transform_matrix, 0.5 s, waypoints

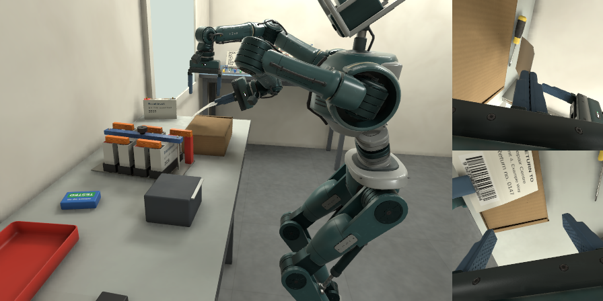R 548 -131 187, 3 0 -100, 100 1 3, 98. L 481 -60 166, 93 1 -37, 37 0 93, 0. Base. Camera 295 1107 460, 12 -92 -38, -99 -14 2
right matrix: -0.014 1.000 0.025 0.548 1.000 0.014 -0.001 -0.131 -0.001 0.025 -1.000 0.187; gripper: 0.098
left matrix: -0.010 0.368 0.930 0.481 1.000 0.002 0.010 -0.060 0.002 0.930 -0.368 0.166; gripper: 0.000
base: 0.000 0.000 0.000

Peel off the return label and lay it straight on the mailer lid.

right matrix: -0.014 1.000 0.025 0.549 1.000 0.014 -0.001 -0.101 -0.001 0.025 -1.000 0.172; gripper: 0.046
left matrix: -0.009 0.375 0.927 0.476 1.000 0.018 0.003 -0.060 -0.016 0.927 -0.375 0.131
base: 0.000 0.000 -0.001
